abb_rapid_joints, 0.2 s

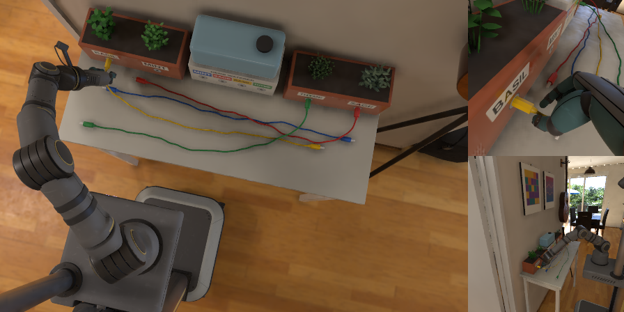R joints -43 49 -6 82 141 -55 -13, 531 223 48, 48 17 -86, -2 -98 -20, 6, tips 12 27 103, 13 54 105, 5 38 53. Torso joints 579. Base. Camera 213 -218 1138, 14 1 -99, 21 -98 2
MoveAbsJ [-43.0,49.4,-6.4,82.1,141.3,-55.3,-13.2], vmax, fine, tool0;
g_MoveTo 6.4;
Set_thumb [11.8,26.9,103.3];
Set_index [13.1,54.3,105.3];
Set_middle [5.4,37.6,53.2];
Set_torso [579.1];
Set_base [0.0,0.0,0.0];

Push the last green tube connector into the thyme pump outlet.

MoveAbsJ [-43.2,49.1,-6.4,82.7,141.3,-55.3,-12.9], vmax, fine, tool0;
g_MoveTo 11.8;
Set_thumb [12.1,22.5,103.9];
Set_index [13.2,57.3,105.2];
Set_middle [5.4,37.1,57.7];
